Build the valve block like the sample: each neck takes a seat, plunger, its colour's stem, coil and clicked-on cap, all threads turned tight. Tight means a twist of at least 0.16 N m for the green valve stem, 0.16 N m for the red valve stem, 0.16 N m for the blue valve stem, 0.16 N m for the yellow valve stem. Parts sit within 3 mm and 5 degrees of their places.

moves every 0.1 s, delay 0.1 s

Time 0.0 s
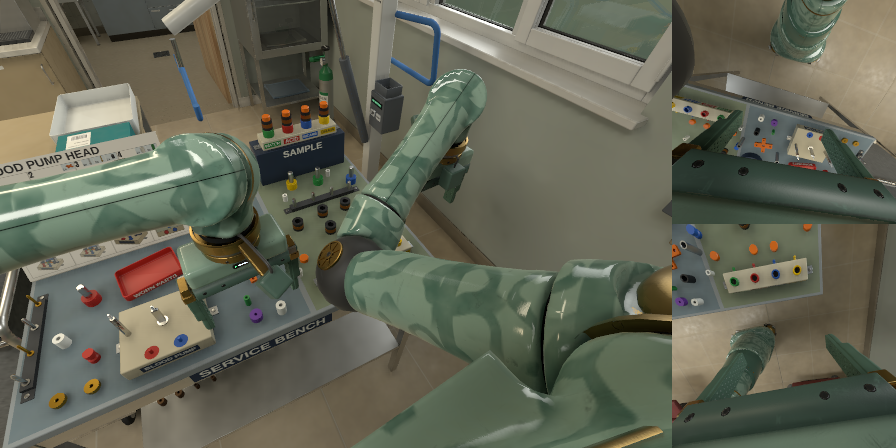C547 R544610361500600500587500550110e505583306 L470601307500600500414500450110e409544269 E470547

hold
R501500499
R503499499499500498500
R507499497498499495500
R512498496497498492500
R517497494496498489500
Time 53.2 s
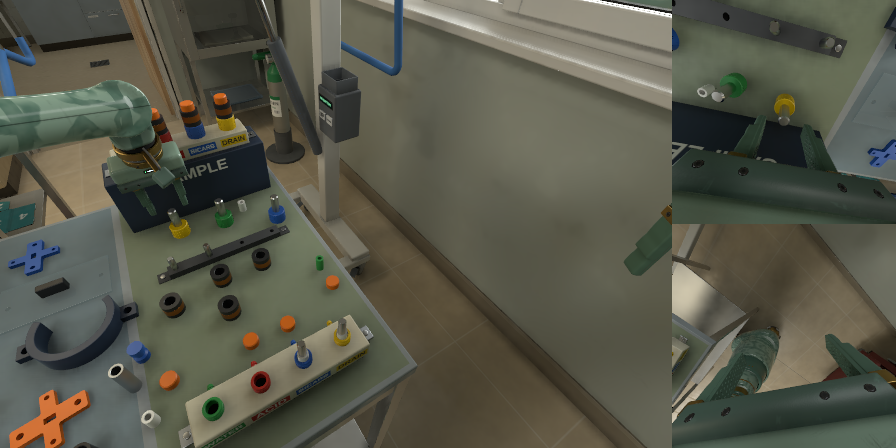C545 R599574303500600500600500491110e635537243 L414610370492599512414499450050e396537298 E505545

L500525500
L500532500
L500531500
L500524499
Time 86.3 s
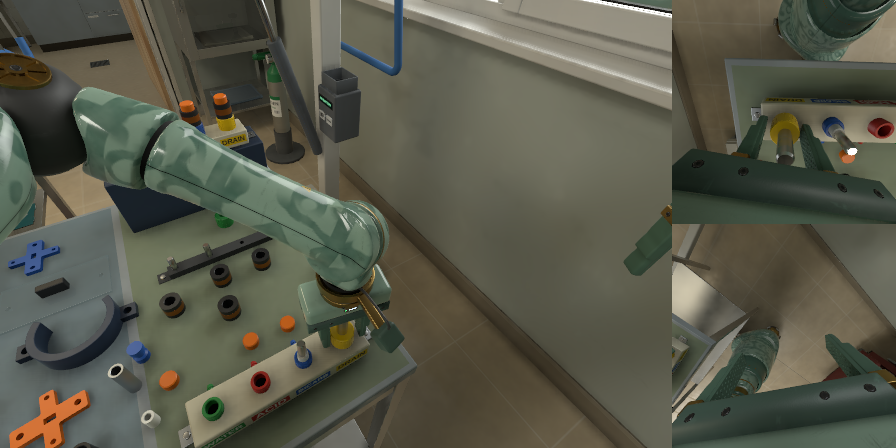C545 R599574303500600500600500491110e635537243 L502618307500600500409500460045e438531310 E505545

hold
L500499500500500500479
hold
hold
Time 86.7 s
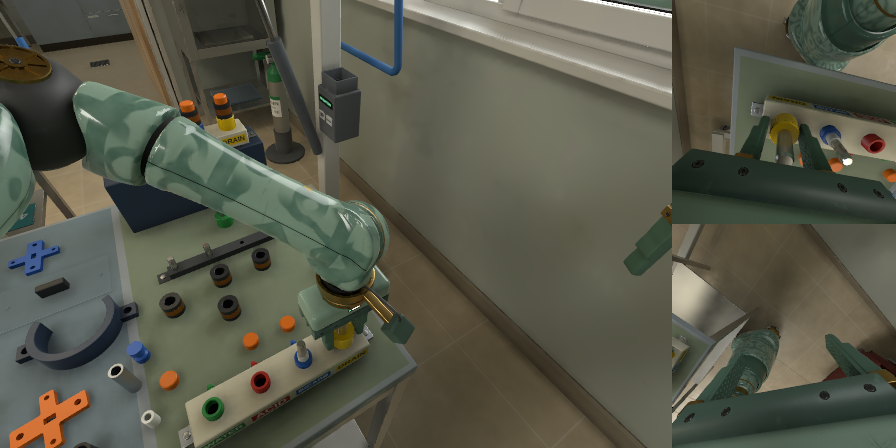C545 R599574303500600500600500492110e635537243 L502618306500600500413500451035e438530310 E505545

hold
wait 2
L500499500500524499500
L501499500500547499500
L501499500500556499500
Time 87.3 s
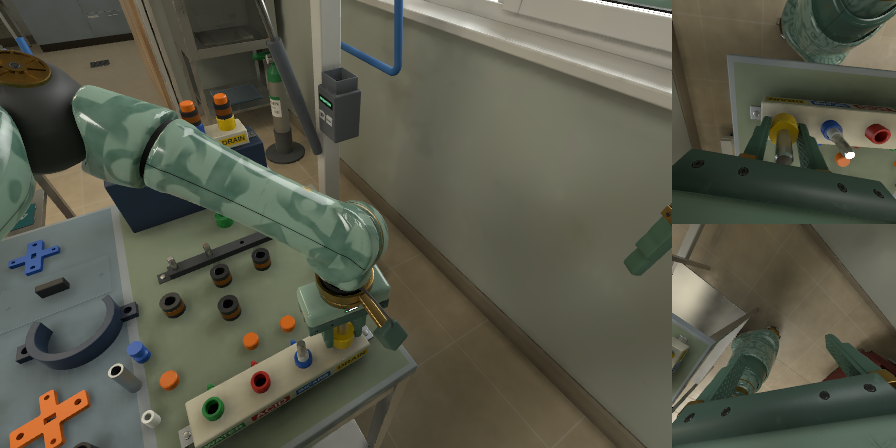C545 R599574303500600500600500491110e635537243 L502619306500600500404500472035e437531310 E505545

L501499500500556499500
L501499500500557499500
L502499500500557499500
L502499500500557499500
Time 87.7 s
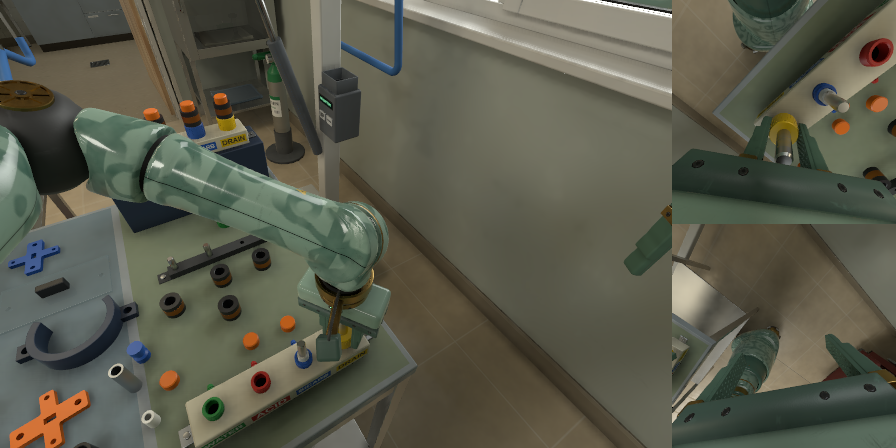C545 R599574303500600500600500491110e635537243 L502619306500600500414500552035e435537311 E505545

L502499499499556499500
L502499499499556499500
L503499499499556499500
L503499499499557499500
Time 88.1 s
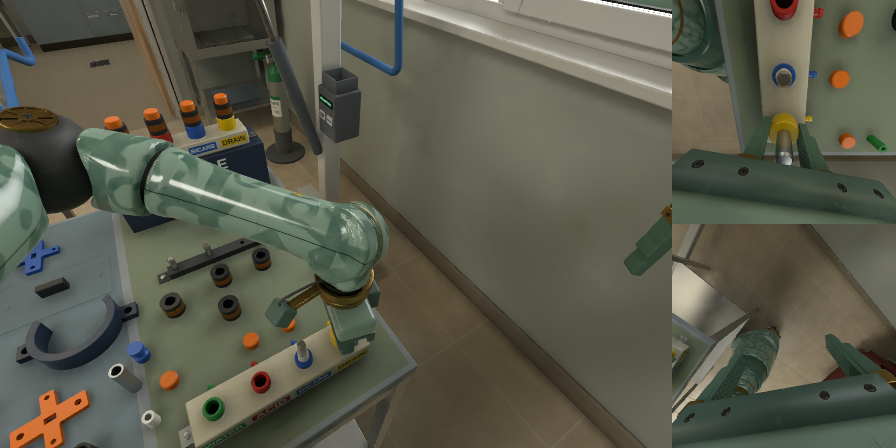C545 R599574303500600500600500491110e635537243 L502619307500600500480500598035e433542310 E505545

L503499499499557499500
L503499498499558499500
L503499498499557499500
L503499498499557499500e498517497
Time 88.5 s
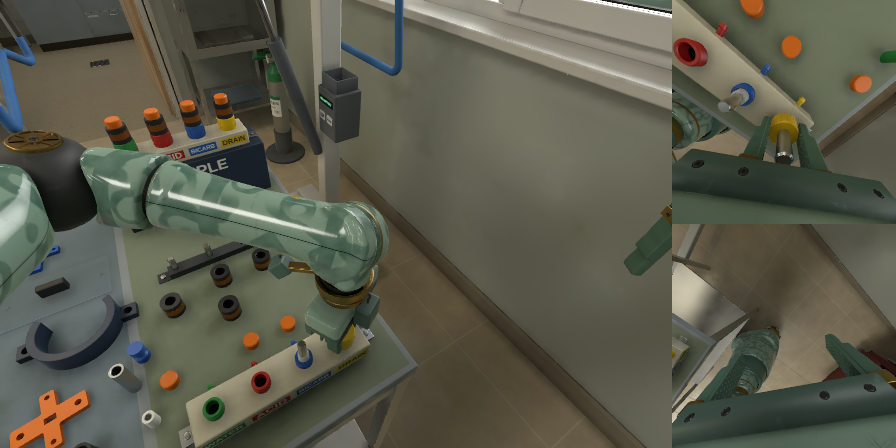C545 R599574303500600500600500491110e635537243 L502619307500600500559500580035e432548310 E505545

L503499498499557499500
L503499498499557499500
L503498498500557499500
L503498498500557499500
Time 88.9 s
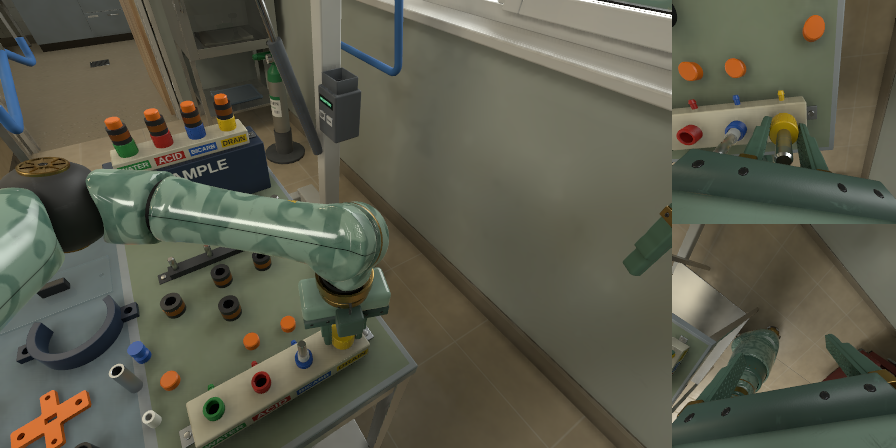C545 R599574303500600500600500491110e635537243 L502619307500600500600500510035e431554309 E505545

L503498498500557499500
L503498498500557499500
L503498498500554499500
L503498498500545499500
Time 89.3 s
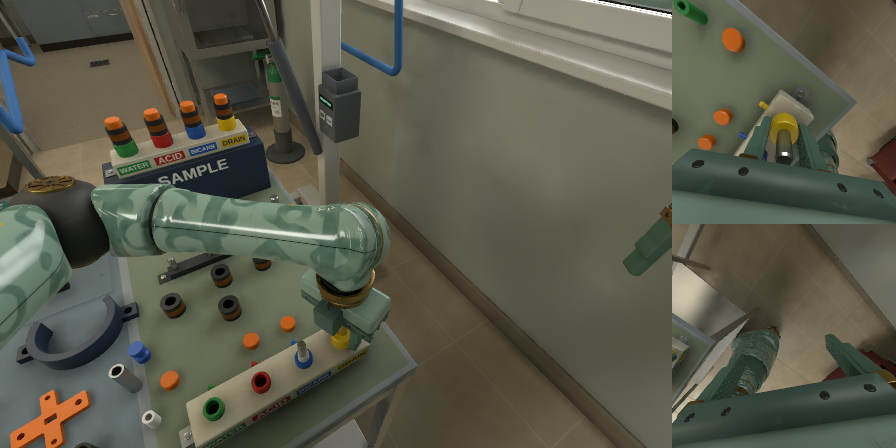C545 R599574303500600500600500491110e635537243 L502619307500600500575500433035e430559308 E505545

L502498498500535499500
L502498498500530499500
L502498498500528499500e501509498
L502498498500518499500
